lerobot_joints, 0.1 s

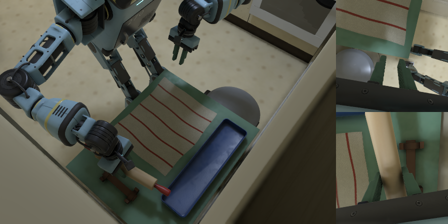R joints 99 82 -75 98 86 -75 5, 490 -517 78, 24 4 -97, 18 -98 0, 39. L joints 106 14 -80 119 82 -84 14, 343 -59 107, 0 -31 -95, -100 0 1, 25. Torso joints 415. Base. Camera 782 -648 975, -32 38 -87, 77 64 0
{"right_j1.pos": 99.5, "right_j2.pos": 82.1, "right_j3.pos": -74.7, "right_j4.pos": 97.6, "right_j5.pos": 86.2, "right_j6.pos": -75.1, "right_j7.pos": 5.2, "right_grip.pos": 35, "left_j1.pos": 106.2, "left_j2.pos": 14.2, "left_j3.pos": -79.9, "left_j4.pos": 119.3, "left_j5.pos": 81.6, "left_j6.pos": -83.9, "left_j7.pos": 13.9, "left_grip.pos": 22, "t1.pos": 414.8, "forward.pos": 0.0, "left.pos": 0.0, "turn_left.pos": 0.0}

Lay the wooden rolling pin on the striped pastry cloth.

{"right_j1.pos": 99.1, "right_j2.pos": 81.1, "right_j3.pos": -73.8, "right_j4.pos": 101.1, "right_j5.pos": 87.5, "right_j6.pos": -76.1, "right_j7.pos": 0.5, "right_grip.pos": 26, "left_j1.pos": 106.1, "left_j2.pos": 14.2, "left_j3.pos": -79.9, "left_j4.pos": 119.4, "left_j5.pos": 81.5, "left_j6.pos": -83.9, "left_j7.pos": 14.0, "left_grip.pos": 22, "t1.pos": 414.8, "forward.pos": 0.0, "left.pos": -0.1, "turn_left.pos": 0.0}
